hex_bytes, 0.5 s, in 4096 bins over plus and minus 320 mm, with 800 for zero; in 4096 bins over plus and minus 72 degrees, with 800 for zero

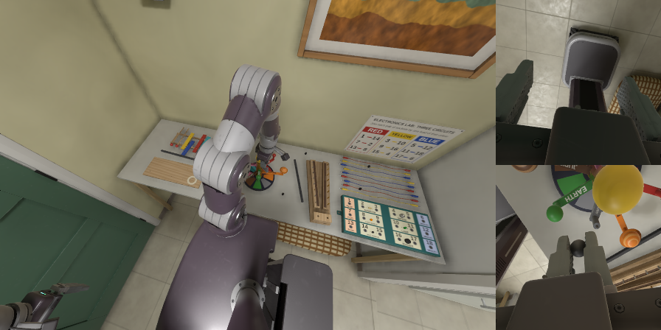R 80 666 426, 0 100 1, 46 -1 89, 16. L -507 610 -99, 0 100 0, 26 0 97, 94. Base. Head -75 58. Camera 922, 0 85 53, 100 0 0

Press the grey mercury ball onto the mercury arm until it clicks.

7B68938F58017F5801FEB8017FF800800800800000800800800800800
